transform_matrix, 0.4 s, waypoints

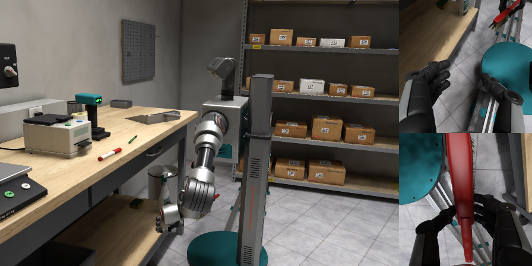R 193 -257 382, 1 1 -100, 94 -34 0, 30, tips 0 -25 145, 23 22 146, 0 22 146, -23 22 146. L 257 218 472, 25 -70 -67, -94 -34 0, 60, tips 0 40 145, 23 -38 147, 0 -38 147, -23 -38 146. Base. Camera -234 1612 1306, 24 -94 -24, -97 -26 4
right matrix: 0.342 0.940 0.006 0.193 0.940 -0.342 0.006 -0.257 0.008 0.004 -1.000 0.382; gripper: 0.030; thumb: 0.000 -0.025 0.145; index: 0.023 0.022 0.146; middle: 0.000 0.022 0.146; ring: -0.023 0.022 0.146
left matrix: 0.232 -0.939 0.253 0.257 -0.629 -0.343 -0.698 0.218 0.742 0.003 -0.670 0.472; gripper: 0.060; thumb: 0.000 0.040 0.145; index: 0.023 -0.038 0.147; middle: 0.000 -0.038 0.147; ring: -0.023 -0.038 0.146
base: 0.000 0.000 0.000

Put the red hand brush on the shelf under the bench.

right matrix: 0.248 0.969 0.009 0.325 0.969 -0.248 0.012 -0.195 0.014 0.005 -1.000 0.339; gripper: 0.015; thumb: 0.000 0.008 0.130; index: 0.023 0.002 0.139; middle: 0.000 0.002 0.139; ring: -0.023 0.004 0.140
left matrix: 0.232 -0.939 0.253 0.257 -0.629 -0.343 -0.698 0.218 0.742 0.003 -0.670 0.471; gripper: 0.061; index: 0.023 -0.038 0.146
